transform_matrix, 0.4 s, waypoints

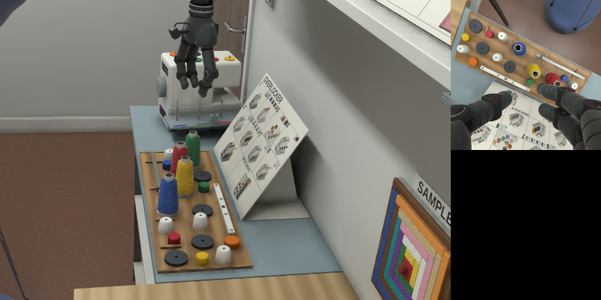R 701 -224 344, -1 0 -100, -32 95 0, 39, tips 0 -31 176, 15 30 178, -15 30 178. Base. Camera 345 -1669 905, 26 86 -45, 96 -26 8
matrix: -0.948 -0.317 -0.006 0.701 -0.317 0.948 0.000 -0.224 0.005 0.002 -1.000 0.344; gripper: 0.039; thumb: 0.000 -0.031 0.176; index: 0.015 0.030 0.178; middle: -0.015 0.030 0.178
base: 0.000 0.000 0.000

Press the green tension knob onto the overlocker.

matrix: -0.948 -0.317 -0.004 0.702 -0.317 0.948 0.001 -0.224 0.004 0.002 -1.000 0.267; thumb: 0.000 -0.032 0.176
